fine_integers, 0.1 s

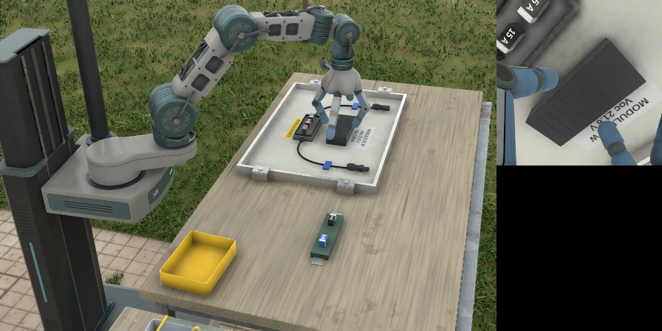R 615 301 46, 1 -1 -100, 100 -9 1, 66, tips 0 -42 157, 124 0 138, 0 43 157, -124 0 138. Base. Camera 809 -1336 898, -23 82 -52, 97 25 -4
61462,30104,4556,23093,21111,-28,6553,0,-4196,15695,12370,0,13845,0,4257,15707,-12366,0,13849,0,0,0

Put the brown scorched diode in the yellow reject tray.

60766,30216,6741,23089,21118,-46,4439,0,-3096,15695,12396,0,13806,0,3157,15707,-12391,0,13810,10,0,0
